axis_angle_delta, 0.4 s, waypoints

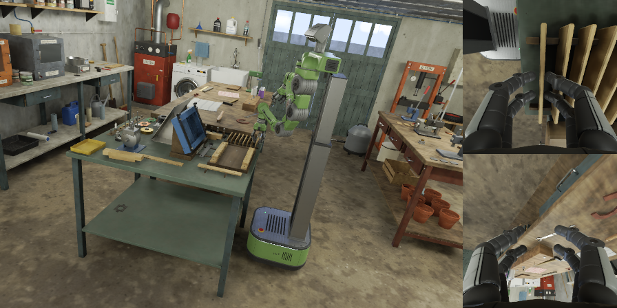R 240 -621 254, 27 -33 -91, 77 64 0, 48, tips 18 -32 147, 18 32 146, -18 32 146, -18 -32 146. L 310 -141 34, 0 0 -100, 100 0 0, 13, tips 18 14 146, 18 -14 147, -18 -15 146, -18 14 147. Base. Camera 148 2055 833, 14 -91 -39, -97 -21 14

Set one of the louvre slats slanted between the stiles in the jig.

right position: 0.0 0.0 0.0; gripper: 4.9; thumb: 0.0 0.0 0.1; index: 0.0 0.0 0.0; middle: 0.0 0.0 0.0; ring: 0.0 0.0 0.0
left position: 0.2 0.0 -0.1; rotation: 0.43 0.89 0.14 0.2; gripper: 0.0; thumb: 0.0 -0.6 0.0; index: 0.0 0.8 0.0; middle: 0.0 0.5 0.0; ring: 0.0 -0.7 0.0
base: 0.0 0.0 0.0
